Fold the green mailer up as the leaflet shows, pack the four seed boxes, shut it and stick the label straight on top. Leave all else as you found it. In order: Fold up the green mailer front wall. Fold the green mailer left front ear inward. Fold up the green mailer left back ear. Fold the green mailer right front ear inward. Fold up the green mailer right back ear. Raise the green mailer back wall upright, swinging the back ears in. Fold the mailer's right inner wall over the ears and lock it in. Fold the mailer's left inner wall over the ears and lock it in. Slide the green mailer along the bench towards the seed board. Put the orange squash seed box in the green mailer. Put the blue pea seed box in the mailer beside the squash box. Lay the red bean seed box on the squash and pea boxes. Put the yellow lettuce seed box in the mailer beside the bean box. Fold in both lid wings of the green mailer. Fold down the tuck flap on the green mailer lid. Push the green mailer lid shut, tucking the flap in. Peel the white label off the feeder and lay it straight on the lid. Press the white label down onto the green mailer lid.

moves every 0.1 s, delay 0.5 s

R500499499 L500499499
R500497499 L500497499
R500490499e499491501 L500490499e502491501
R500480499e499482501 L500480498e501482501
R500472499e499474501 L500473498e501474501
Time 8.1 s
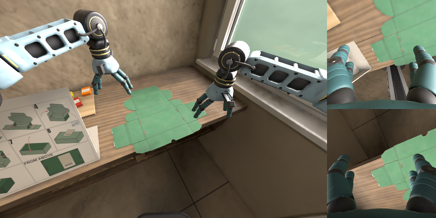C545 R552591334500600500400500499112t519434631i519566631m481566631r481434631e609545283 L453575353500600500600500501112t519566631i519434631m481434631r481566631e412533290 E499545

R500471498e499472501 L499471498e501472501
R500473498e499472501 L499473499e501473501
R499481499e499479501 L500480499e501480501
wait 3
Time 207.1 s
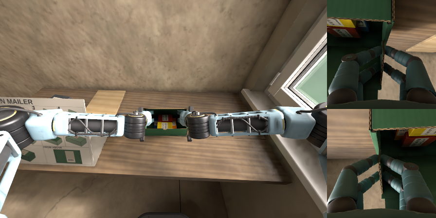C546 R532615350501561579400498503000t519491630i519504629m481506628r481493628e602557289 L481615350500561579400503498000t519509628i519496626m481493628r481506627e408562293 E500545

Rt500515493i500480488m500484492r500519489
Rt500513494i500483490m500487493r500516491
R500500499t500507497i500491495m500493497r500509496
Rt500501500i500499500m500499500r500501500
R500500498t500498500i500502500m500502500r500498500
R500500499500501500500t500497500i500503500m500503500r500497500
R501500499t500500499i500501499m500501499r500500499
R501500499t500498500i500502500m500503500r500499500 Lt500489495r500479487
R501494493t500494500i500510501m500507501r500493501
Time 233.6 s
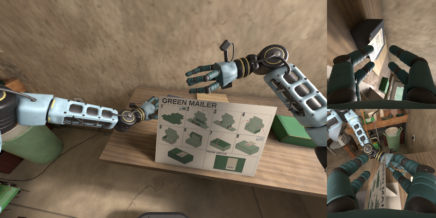C546 R528558338406534504511521597046t519469631i519531631m481531631r481469631e613573275 L499609362557537574522407529028t519522631i519478631m481478631r481522631e410546294 E500545

L515520510513500490500t500496500i500504500m500504500r500496500
L514512513t500496499i500505499m500506498r500495499
L512506514504500497500t500499501i500501501m500500501r500499501
L508500510t500496499i500506498m500507498r500494498
Lt500501501i500499501m500499501r500501501
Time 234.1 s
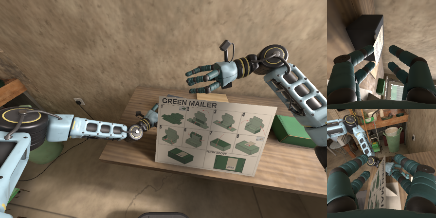C546 R528558338406534504511521597046t519469631i519531631m481531631r481469631e613573275 L506619363560515579509401512026t519521631i519479631m481480631r481521631e413565295 E500545

Lt500501501i500499501r500501501
Lt500501500i500498501m500498501r500502501
Lt500496499i500505499m500505499r500495499
Lt500497500i500502500m500502500r500498500
Lt500495499i500507498m500506498r500493498
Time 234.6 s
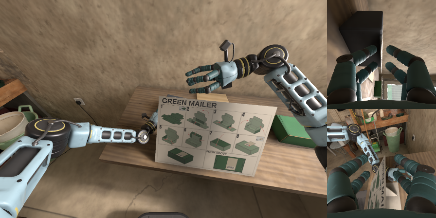C546 R528558338406534504511521597046t519469631i519531631m481531631r481469631e613573275 L511623368561504579502400503014t519515631i519485630m481486630r481515630e422577296 E500545

Lt500497501i500503501m500502501r500497501
Lt500497499i500504499m500505499r500495499
Lt500499500i500500501m500500501r500500501
hold
Lt500497501i500503501m500503501r500497501
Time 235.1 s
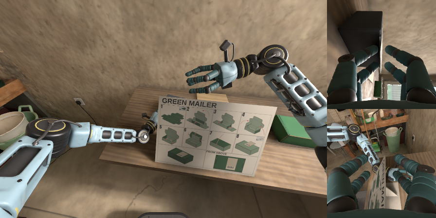C546 R528558338406534504511521597046t519469631i519531631m481531631r481469631e613573275 L511623369561504579502400503011t519514631i519486630m481487630r481514631e422577296 E500545

hold
Lt500496500i500505500m500505500r500495500
Lt500497500m500502500r500497500
Lt500496498i500506497m500506497r500494497
Lt500492496i500513493m500513493r500487493
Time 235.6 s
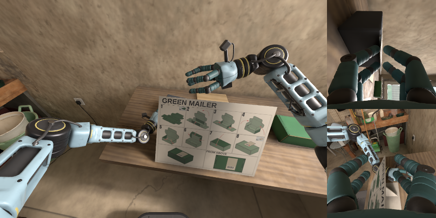C546 R528558338406534504511521597046t519469631i519531631m481531631r481469631e613573275 L511623369561504579502400503006t519511630i519489631m481490631r481510631e422577296 E500545

Lt500488493i500519489m500519489r500481489
Lt500489494i500517490r500482490
Li500517491
Lm500517491
hold
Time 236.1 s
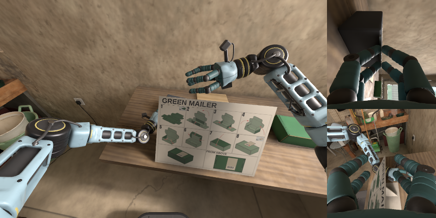C546 R528558338406534504511521597046t519469631i519531631m481531631r481469631e613573275 L511623369561504579502400503000t519507631i519493631m481493631r481507631e422577296 E500545

hold
L499492498
L499485498
L499478498
L499472499t500492496
L497464500500500500500t500495498i500522488m500518490
L494458499499500501500t500498500i500525487r500482490e487472501
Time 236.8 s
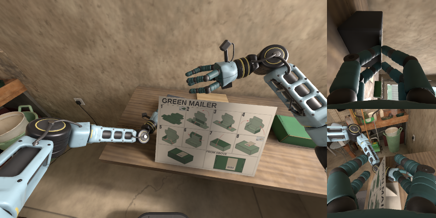C546 R528558338406534504511521597046t519469631i519531631m481531631r481469631e613573275 L511623369561504579502400503000t519505630i519494630m481494630r481506630e422577296 E500545

L487453499498500502500t500499500i500529483e482464499
L481455500497500503500t500496498i500524486
L472451503495500504500t500494497i500521488r500483491
L467447503494501505500i500519489
L468441502493501505500
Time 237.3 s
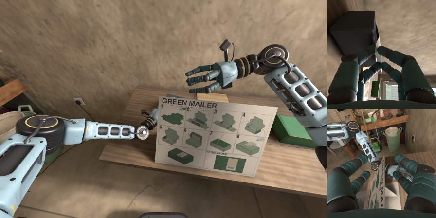C546 R528558338406534504511521597046t519469631i519531631m481531631r481469631e613573274 L511615368560505580502400504000t519500627i519488633m481494630r481506630e419572295 E500545

L474437501494501505500
L484433501494500505500
L493431502494500504500e507430481
L499430502494500504500
L501433501495500504500
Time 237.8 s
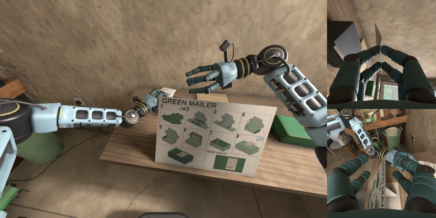C546 R528559338406534504511521597046t519469631i519531631m481531631r481469631e613573275 L502595370560512579507401510000t519505629i519493631m481494630r481506630e408555293 E500545

L501451500496499503500
L500473499
hold
hold
hold
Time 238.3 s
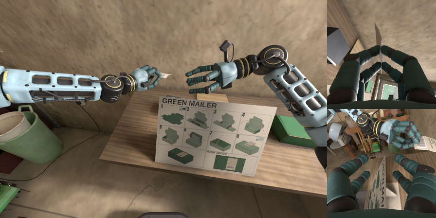C546 R528559338406534504511521597046t519469631i519531631m481531631r481469631e613573275 L496568371560523577514403519000t519505629i519493631m481494630r481506630e406528285 E500545

L499499499
B500498500
B500494500
B499488500
B498481500
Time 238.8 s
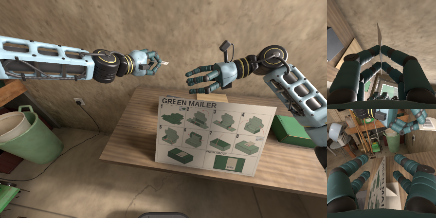C546 R528559338406534504511521597046t519469631i519531631m481531631r481469631e613573275 L496556371558528576516404522000t519505629i519493631m481494630r481506630e411515279 E500545

B497474500
Li500520488 B497467500
B497462500
B497457500
B496452500
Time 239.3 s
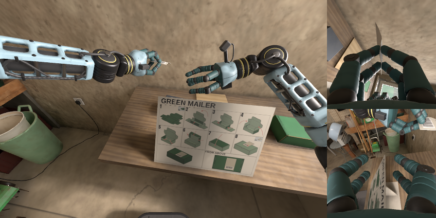C546 R528559338406534504512521597046t519469631i519531631m481531631r481469631e614573275 L496556371558527576516404522000t519505629i519493631m481494630r481506630e412515279 E500545

B495447500
B495443500
B495440500
B495437501
B494435501
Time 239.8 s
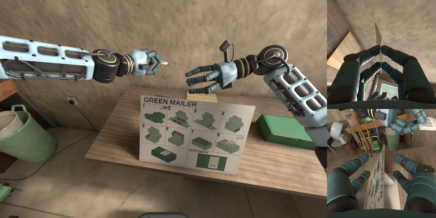C546 R528559338406534504511521597046t519469631i519531631m481531631r481469631e613573275 L496556371558528576516404522000t519505629i519493631m481494630r481506630e411515279 E500545

B494433500
B494432500
Lt499494498 B494432500
B494433500
B494434500
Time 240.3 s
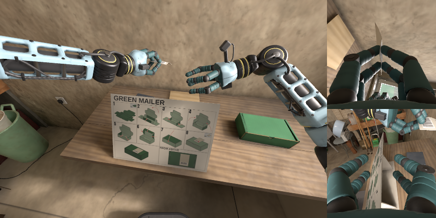C546 R528559338406534504511521597046t519469631i519531631m481531631r481469631e613573275 L496556371558528576516404522000t519505629i519493631m481494630r481506630e411515279 E500545

B494436500
B495438500
Lt500492496 B495441500
B495444501
B496448501
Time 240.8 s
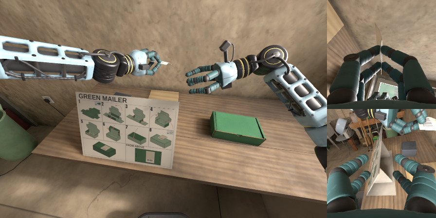C546 R528559338406534504511521597046t519469631i519531631m481531631r481469631e613573275 L496556371558528576516404522000t518505630i519494630m481494630r481506630e411515279 E500545

B496453500
B496459500
B497464500
B498470500
B498476500
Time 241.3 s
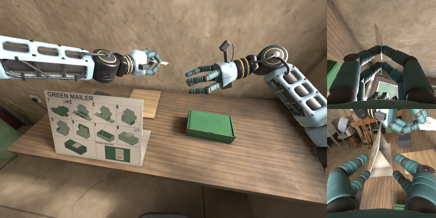C546 R528559338406534504511521597046t519469631i519531631m481531631r481469631e613573275 L496556371558528576516404522000t518505630i519494630m481494630r481506630e410515279 E500545

B498483500
B499489500
hold
hold
hold
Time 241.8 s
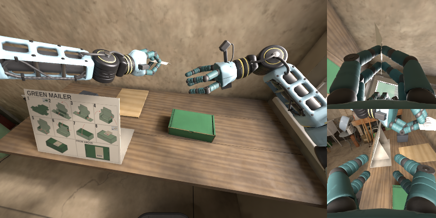C546 R527559338406534504511521597046t519469631i519531631m481531631r481469631e612573276 L495556371558528577516404522000t518505630i519494630m481494630r481506630e410515279 E500545

R511506499t500502499i500496499m500496499r500504499 L509515489501499499500
R525513500t500508498i500487497m500488497r500513497 L520530478503498498500
R535518501t500505500i500495500m500495500r500505500 L528542470504497497500
R537520502i500496500m500496500r500504500 L529545468505497496500
R534521502t500508499i500488497m500488498r500512497 L529546468504497496500
